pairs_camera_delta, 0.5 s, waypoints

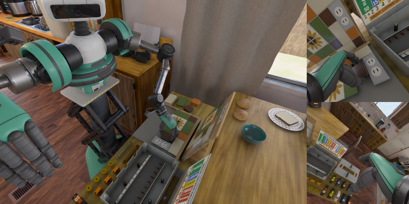R -223 89 295, -2 76 65, 85 36 -39, 96, tips 15 -12 123, 21 106 124, 4 106 125, -13 107 122, -28 104 102. L 76 188 880, -9 81 57, -85 -36 38, 47, tips 15 -15 124, 24 -77 126, 7 -77 125, -10 -43 56, -22 -42 51. Base. Camera 1556, 2 -75 -66

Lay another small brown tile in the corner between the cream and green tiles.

R: position x=+0 y=+0 z=+0 | L: position x=+1 y=+6 z=+6 rotation rx=+4.7 ry=+2.2 rz=-2.4 grip=-15 thumb thumb_x=+1 thumb_y=-7 thumb_z=+0 index index_x=-1 index_y=+3 index_z=-1 middle middle_x=+0 middle_y=+4 middle_z=-1 ring ring_x=+0 ring_y=+0 ring_z=+0 little little_x=+0 little_y=+0 little_z=+0 | base forward=+0 left=+0 turn_left=+0.0
